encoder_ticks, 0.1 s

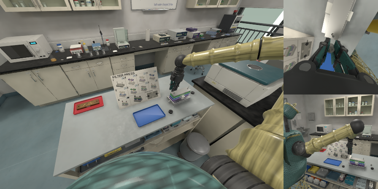R joints 144 56 23 113 -70 -65 -66, 651 -420 178, 0 0 -100, -98 -19 0, 15. Torso joints 685. Base. Head -14 44. Camera 130 -21 687, 70 -17 -70, -24 -97 0
3683,2688,2312,3331,1251,1313,1303,15,685,0,0,2048,1891,2549

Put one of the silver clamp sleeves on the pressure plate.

3683,2691,2310,3328,1251,1312,1298,0,685,0,0,2048,1891,2549
